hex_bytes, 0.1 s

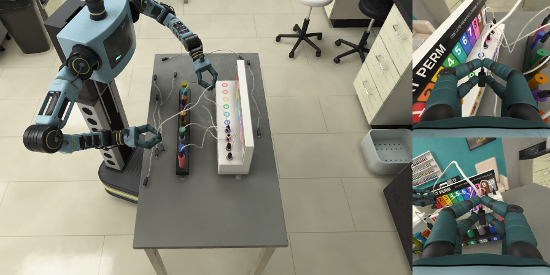R -206 1106 792, 100 0 4, 4 32 -95, 0, tips 19 -8 129, 19 7 129, -19 13 131, -19 -11 131. L 22 1096 1072, 42 51 -76, -91 19 -37, 0, tips 19 8 129, 19 -6 128, -19 -11 131, -19 14 132. Base. Camera 1306, 0 82 58, 100 0 0

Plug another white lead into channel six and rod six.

7C780186E7E78047B2FFF8008008008008008008008008008008008007E57F58FB8158C77A7FFF800800800800800800800800800800800800800800800
